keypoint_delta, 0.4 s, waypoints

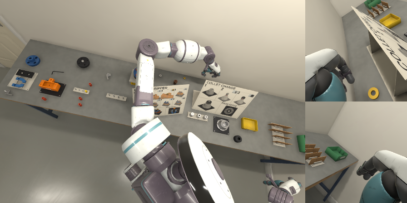R 902 922 -155, 34 94 6, 93 -35 13, 119, tips 21 -14 152, 30 130 154, 6 130 155. L 580 981 622, 0 100 0, -100 0 9, 31, tips 23 -23 137, 23 -94 141, 8 -55 93. Base. Camera 1169, 10 93 35, 99 -11 0

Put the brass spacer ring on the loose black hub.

R500500500501501500500501502t500500500i500500500m500500500 L499511501497499501506499499t500502500i500499498m501500500 B500500500
